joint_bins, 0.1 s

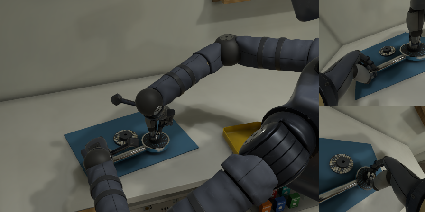R joints 81 -3 -97 77 64 -115 149, 509 19 60, 1 -1 -100, 34 -94 1, 22, tips 15 28 124, 24 65 125, 7 66 125, -10 43 56, -22 41 51. L joints 36 51 -49 99 72 -35 8, 569 169 26, 8 -42 -91, -87 41 -26, 12, tips 15 -32 124, 21 -59 125, 3 -60 124, -12 -61 121, -28 -56 109. Torso joints 654. Base. Camera -128 863 926, 48 -65 -58, -80 -60 0

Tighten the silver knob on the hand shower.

129 130 127 132 126 131 123 63 128 127 128 128 129 128 128 130 127 128 128 128 128 128 128 128 128 128 128 128 128 128 0 128 128 128 128 128 128 128 128 128 128 128 128 128 128 128 128 128 128 128
